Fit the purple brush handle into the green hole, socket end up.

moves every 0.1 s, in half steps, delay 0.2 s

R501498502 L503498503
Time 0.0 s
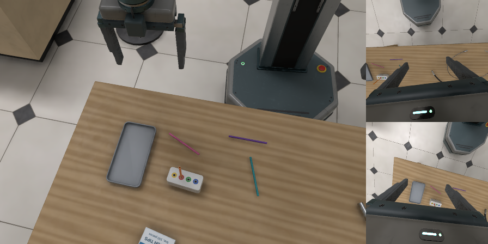C563 R477643356500600500599500489128e463545435 L598627332500600500599500489128e681572347

hold
R498496506
R493494511499500498500
R486492515497502495500
R475490522498502493500e483514531
R469488529496502491500e479518540 L501498502
R463490536497502489500e474524549
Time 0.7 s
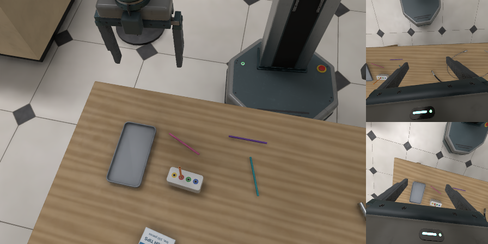C563 R476642357502600499599498488128e461546437 L599627332500600500599500489128e681572347

R462490540493500486500e470532558
R463496546494500484500e466544563
R464500548493498481500e464552571
R468506549492498477500e464564571
R475512547490494475500e464574571
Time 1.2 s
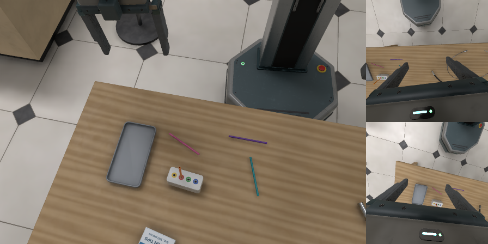C563 R468641364511599496599489488128e456551448 L598627332500600500599500489128e681572347

R486520546489492470500e465586567
R497526541487488470500e467598561
R510532534484486467500e470606550
R522536527483482464500e474614543
R537538516481478464500e478622527
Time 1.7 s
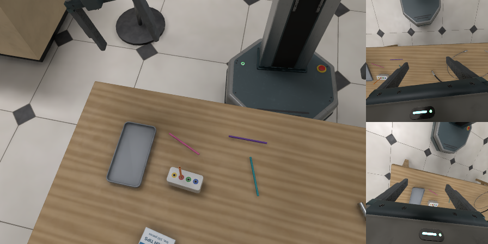C563 R464645372529595489595470494128e449566463 L598627332500600500599500489128e681572347

R550538507481474464500e483626516
R563536498479472463500e487624503
R573532491478468465500e491628487
R581528483476466467500
R588520474475466468500e502628461
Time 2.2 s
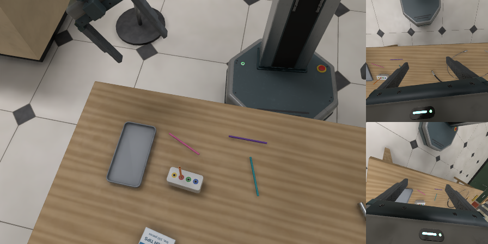C563 R471652374553583484585448513128e445589470 L598627332500600500599500489128e681572347

R591514469475466468500e508624455
R592508467475466470500e511608443
R590502466476466473500e515596438
R586496467477468477500e517582438
R581492468479470480500e518572441
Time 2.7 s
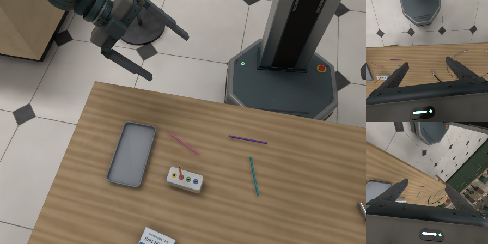C563 R487656368573567486566437540128e445610464 L598627332500600500599500489128e681572347

R574490472480474482500e518560441
R564488476483476485500e517546446
R555488482485480488500
R541490486488486491500
R529492491491490494500
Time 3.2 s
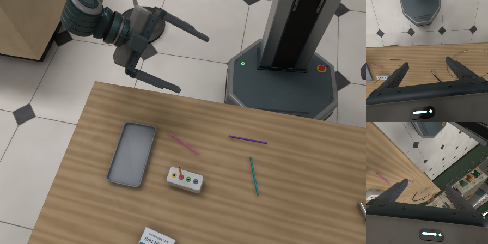C563 R501655362583556493549436560128e448623453 L598627332500600500599500489128e681572347

R518494495
R511496499498498499500
hold
hold
hold
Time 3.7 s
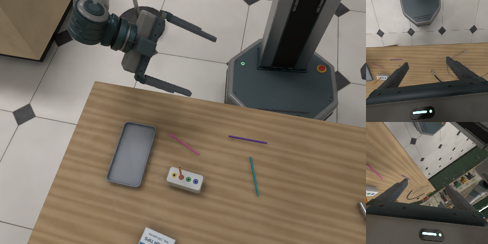C563 R506654360585553495543437565128e449627449 L598627332500600500599500489128e681572347

hold
hold
R501496502
R503494505
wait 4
R520504495497494497460
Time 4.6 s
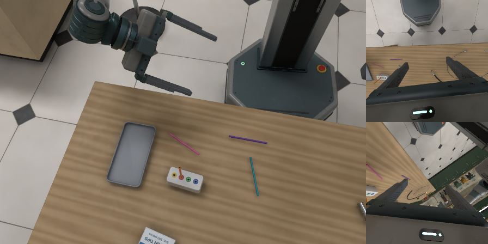C563 R506654361585553495543437565128e449627449 L598627332500600500599500489128e681572347

R538510490493488496460
R565520480488482492460
R582526474484478491460
R595530470482474489460
R598532468480472488469e548568422
R600534467480472488500e553564419
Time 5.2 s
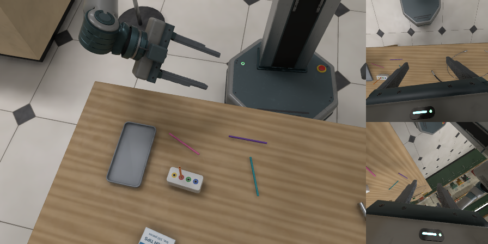C563 R513657358586550499536439571054e452633443 L598627332500600500599500489128e681572347

R598536468478472488500
R597538470478472488500
R595540472480472488500
R592544473480472488500
R585550475480472488500
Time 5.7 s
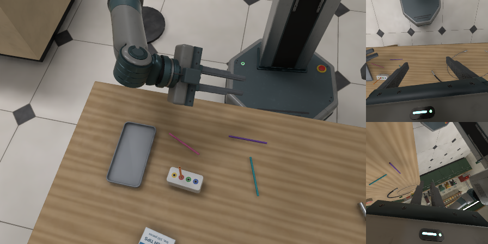C563 R532664352589544510516448584023e462645429 L598627332500600500599500489128e681572347

R568554487480472488500
R548554498480472488500
R527548509482476491500
R513540514486480492500
R505526512489486495500
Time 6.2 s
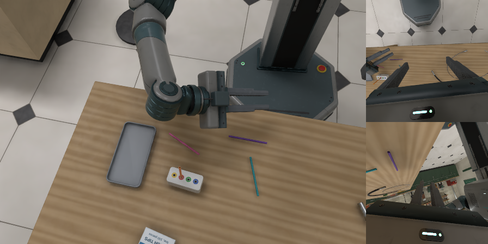C563 R546673347590538522496458591023e474655417 L599627332500600500599500489128e681572347

hold
hold
hold
hold
hold
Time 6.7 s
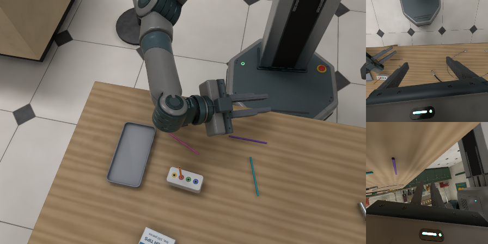C563 R548679349589536528485465593023e478658415 L598627332500600500599500489128e681572347

R500490500499500510500 L514498502
R497484495499500520500 L527498499
R491484489496500532500 L542498497
R486490484495500542500 L553498496
R482494481493500548500 L559498495
R483498479493500550500 L559498495
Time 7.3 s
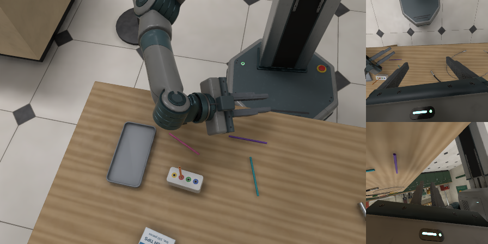C563 R547678348586544528488465593023e477656414 L601627332500600500599500489128e684573347

R483500479492500552500 L561498496
R483502479492500552500 L561498498
R481502478492498552500e504450454 L559498497
R481502478492498552500e507450452 L555498496
R483502479492500552500e507444450 L546498498
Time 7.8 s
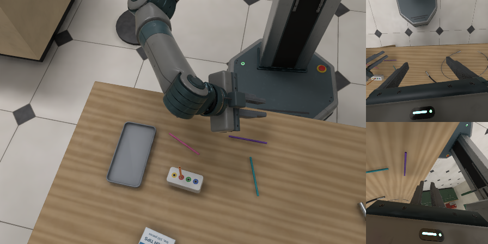C563 R544678344567570525499467594023e475647407 L612627330500600500599500489128e694574349

R483502479492500552500e509440451 L536500497
R483502479492500552500e512438449 L525498500
R483502479492500552500e519440445
R485502479492500552500e521438446
R485502479492500552500e525436445
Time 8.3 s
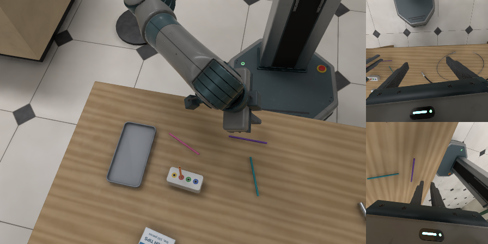C563 R540679340539589522509472596023e476636399 L620627329500600500599500489128e701575350

R485502479492500552500e528430443
R485504479495498550500e534434443
R485504479495498550500e540438443
R484504481493500550500e547436440
R486506482492500552500e551440443
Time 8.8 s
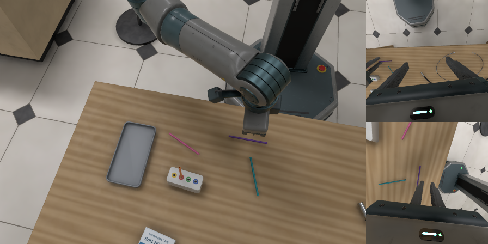C563 R537680335507598518517481597023e479624389 L621627330500600500599500489128e702575350

R486508482492500552500e557442443
R490512485492498552500e568450440
R493514488493498550500e571454443
R494516490494498546500e570456448
R495518495494500538500e563464457
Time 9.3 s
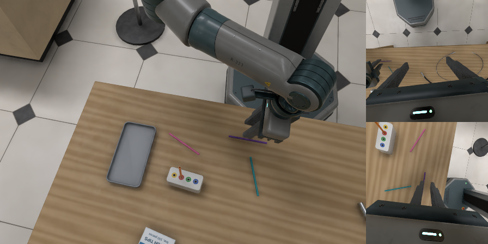C563 R534682331474595514521491597023e489612379 L621627330500600500599500489128e702575350

R497522497495500526500e548474469
R499522502e532484480
R499518502
R499510502499500502500
L499498502
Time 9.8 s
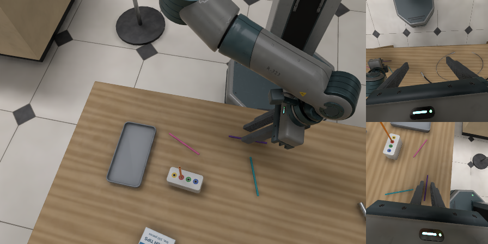C563 R533686330452587511522500598023e499606371 L621627329500600500599500489128e702574350

R501500502
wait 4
L501496504
hold
hold
hold
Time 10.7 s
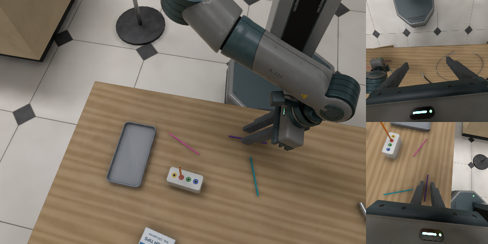C563 R533688330451587511522500598023e500605370 L621627329500600500599500489128e702575350

hold
R499500502
R499504502e505494497
R498508501e507492496
R499510502e510488494
R499510502e510490494
R499512502e507496496
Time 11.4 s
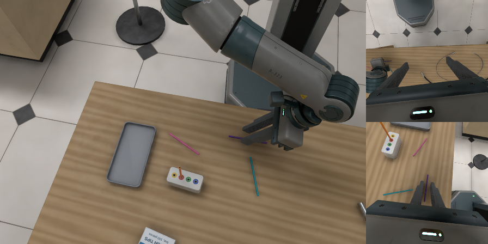C563 R533688330451587511522500598023e500605370 L621627330500600500599500489128e702574351

R500510500
R499508502
R499506502
R501506502
hold
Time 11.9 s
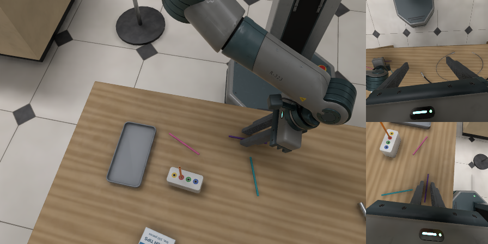C563 R533691330451587511522500598023e501603370 L621627330500600500599500489128e702574350

R501502502
R499498502500500500478
hold
hold
hold
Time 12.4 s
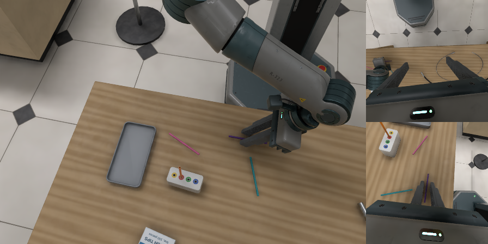C563 R533691330451587511522500598006e501604370 L621627330500600500599500489128e702574350

hold
hold
R501484502
R501470502498502499500
R501458502492506500500
R501454504486514498500
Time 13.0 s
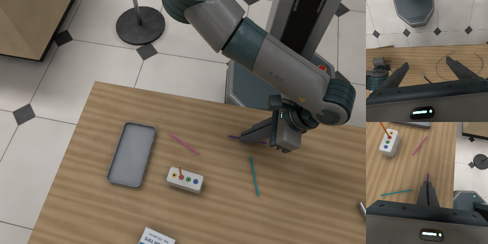C563 R533690330451587511522500598004e501604370 L621627330500600500599500489128e702574351

R498454506476524498500
R500454506469530498500
R498454506464536496500
R499456504462538496500
R498454501460538495500
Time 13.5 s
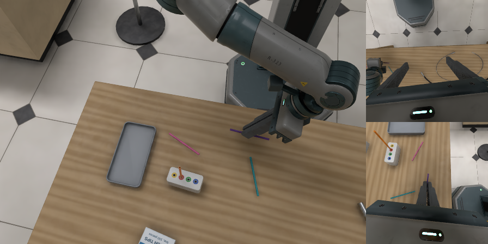C563 R533682330453588505534512593004e497599372 L621627330500600500599500489128e702574351

R494456500460538495500
R490458497460538495500
R487462494462538496500e474484518
R482466491462538496500e479486515
R478470488461538498500
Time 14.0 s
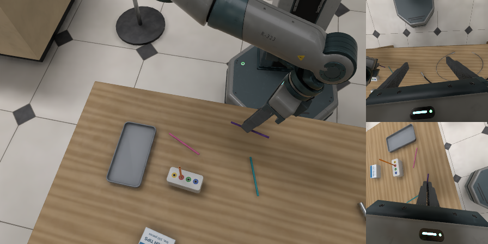C563 R532674330456589493556534576004e490596376 L621627330500600500599500489128e702574351

R476474483459538497500
R474480483459538497500
R470482480460538495500
R468486479460538495500
R469488477460538495500
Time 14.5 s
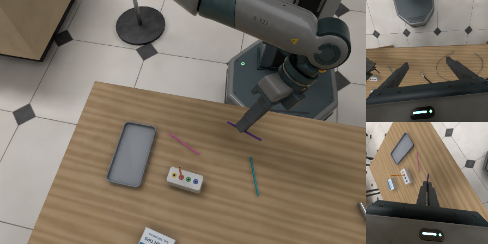C563 R527669327454587481573549548004e486594379 L621627330500600500599500489128e702574350

R469490477459538497500
R469492477459538497500
R469494475459538497500
R469494475459538497500
R467496475460538495500e495518505
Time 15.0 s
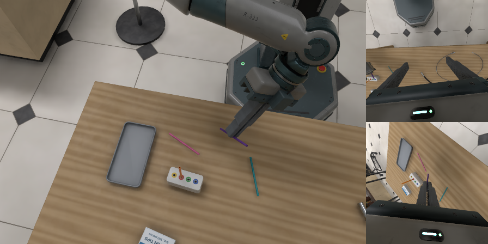C563 R521667322450582471582555514004e482597382 L621627330500600500599500489128e702574350

R467496475460536495500e497520503
R467498475460536495500e499520502
R467498475459538497500e500522500
R468498473459538497500
R468500473459538497500
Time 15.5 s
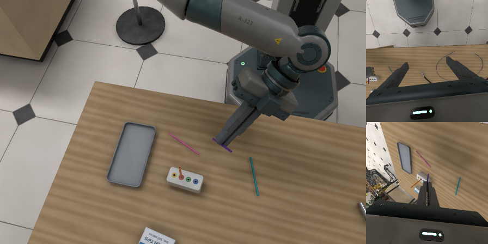C563 R515667317444574464583552478004e481600384 L621627330500600500599500489128e702574350

R468498473459538497500
R468498473459538497500
R468500473459538497500
R469500471459536497500
R467500470459536497500
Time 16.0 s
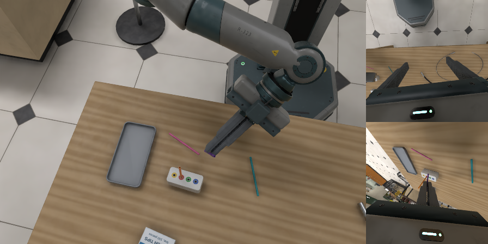C563 R508667311435565461574540445004e482605383 L621627330500600500599500489128e702574350

R467500470459536497500e520526487
R467500470459538497500
R467504470459538497500
R468508473460536495500
R475514477464532496500
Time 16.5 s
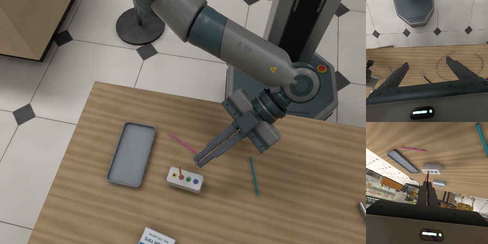C563 R502668305427556462557520420004e484611381 L621627330500600500599500489128e702575350

R481520485469526498500
R490524491480518499500
R497520497
R500512500
hold
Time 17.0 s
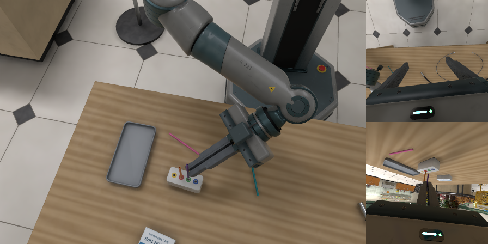C563 R497672301421550465541502409004e488617380 L621627330500600500599500489128e702575351

hold
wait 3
R501500502
R501504504
R501506504
R501506502
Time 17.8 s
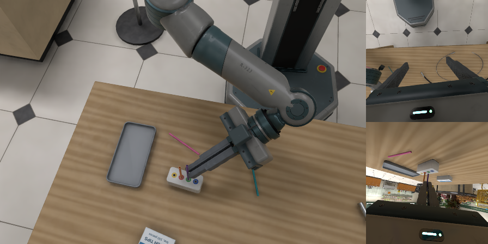C563 R497673301421550465540500408004e489619379 L621627330500600500599500489128e702575351

R501506502
R501506502
R501508502
R501508502
R501510502e507502496
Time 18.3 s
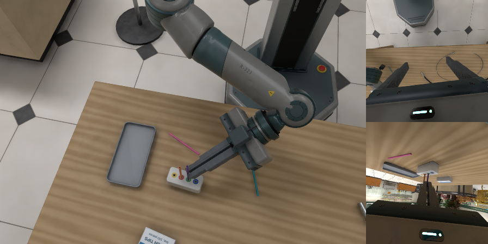C563 R497675301421550465540500408004e489620380 L621627330500600500599500489128e702575351

R499512502
R499512502
R501514502
R501514502
R501514502
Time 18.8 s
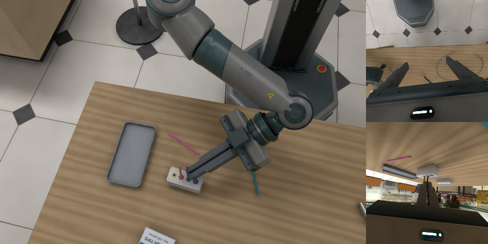C563 R497677301421550465540500408004e490620379 L621627330500600500599500489128e702574350

R501512502
R501510502
R501508502
R499508502
hold
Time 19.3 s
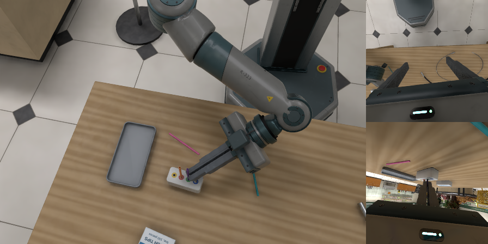C563 R497680301421550465540500408004e490622379 L621627330500600500599500489128e702574350

hold
R501502502
hold
hold
R501502502501500498510
R503500503501500498507
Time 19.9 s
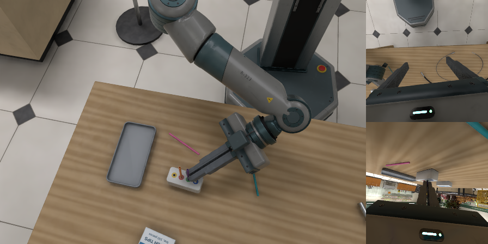C563 R497681301420549465540500408004e491623379 L621627330500600500599500489128e702574350

R511496505
R522488510
R537480518
R548474523500500500540
R557462526500500500540e524488480
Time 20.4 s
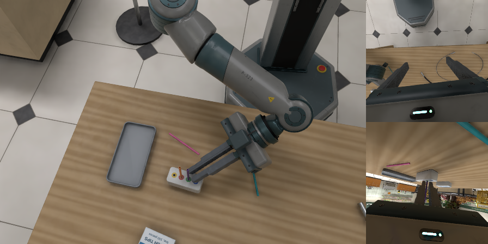C563 R499681302421550465540500408011e491623379 L621627330500600500599500489128e702574350

R563452527500500500537e527480476
R563440527e530442467
R563436529e536412460
R557432528e541390457
R551438526e541398463
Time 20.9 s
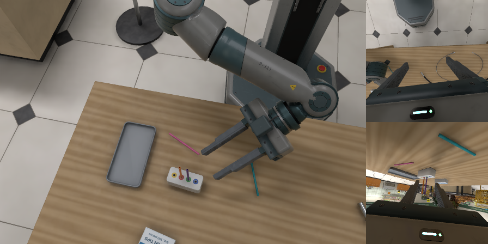C563 R510673307421550465541500409053e494620376 L621627330500600500599500489128e702574350

R536454520500502500500e534428474
Re523460485
hold
hold
hold
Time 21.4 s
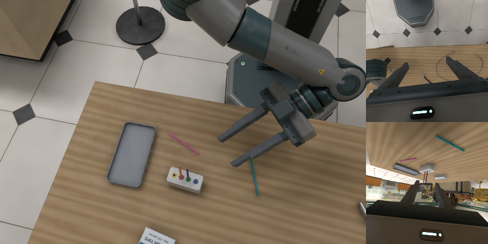C563 R518664310421550465540500408053e500603370 L621627330500600500599500489128e702574350

hold
hold
hold
hold
hold
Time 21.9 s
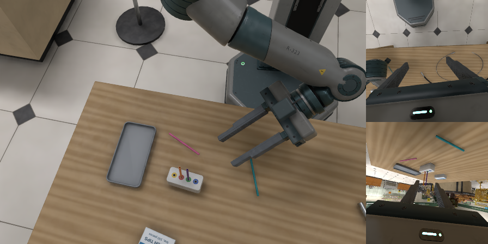C563 R518664310421550465540500408053e500602370 L621627330500600500599500489128e702574350

hold
hold
hold
hold
hold
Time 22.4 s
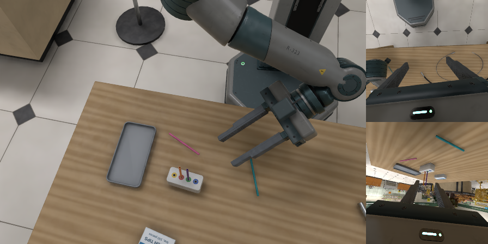C563 R518664310421550465540500408053e500602370 L621627330500600500599500489128e702574350

done
